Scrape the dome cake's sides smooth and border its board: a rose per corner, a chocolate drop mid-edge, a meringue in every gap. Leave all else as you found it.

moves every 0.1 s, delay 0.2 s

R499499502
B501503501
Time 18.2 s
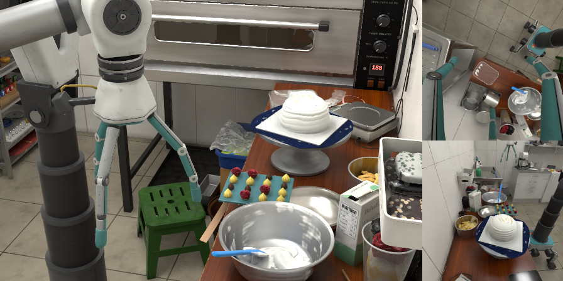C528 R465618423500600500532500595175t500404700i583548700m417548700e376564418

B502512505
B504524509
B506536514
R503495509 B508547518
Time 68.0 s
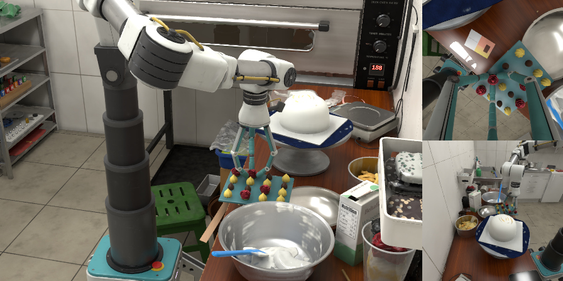C528 R521688565500600500502500400022t500484699i515509700m484509700e470586498

R500497501
R500490501
R500479502
R502465508
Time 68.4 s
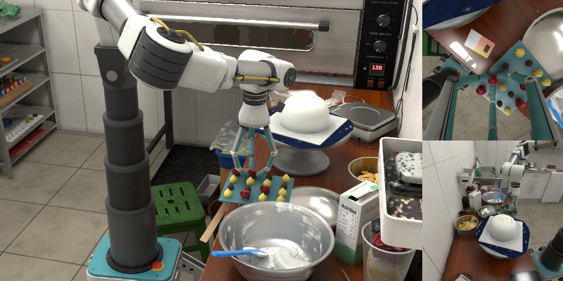C528 R521688565500600500502500400022t500484699i516509699m485509699e470586498

R506451518e511482502
R513447534499499500500
R521452550
R526460563
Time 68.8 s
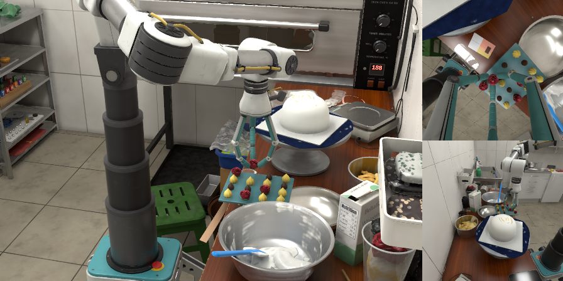C528 R521679567500600500502500400022t500484699i516509699m485509699e471583498

R529466570500499500500
R529469572i495498499m504497499
R529470572500499500500
R529471571500499500500
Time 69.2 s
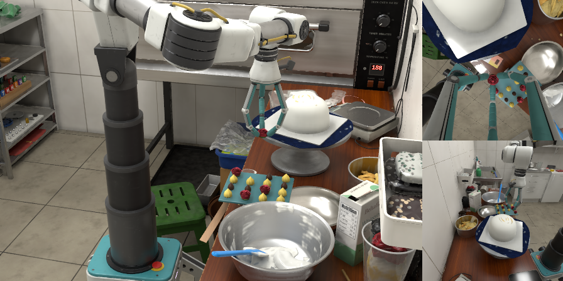C528 R529665585500600499503499400022t500484699i516509699m485509699e487580509

R529471572500498499500e545490559
R529473572e541489562
R529474573e537489565
R528484571e531493564
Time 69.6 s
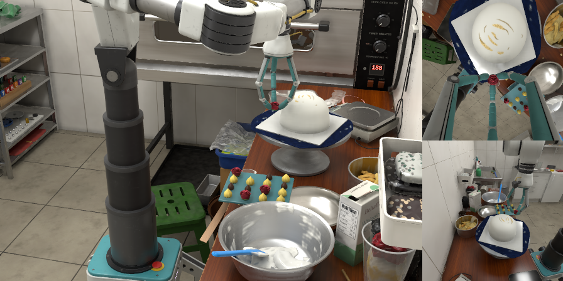C528 R539656608500600499504499400022t500484699i515509699m484509700e504578527

R528498568500499499500
R523518559
R518537546
R511548531501499499500
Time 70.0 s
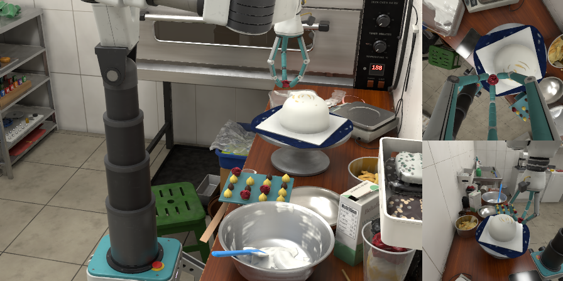C528 R549650631500600499505499400022t500484699i515509699m484509700e515575550

R507549517501499499500
R502542508
R500532503
R499520502
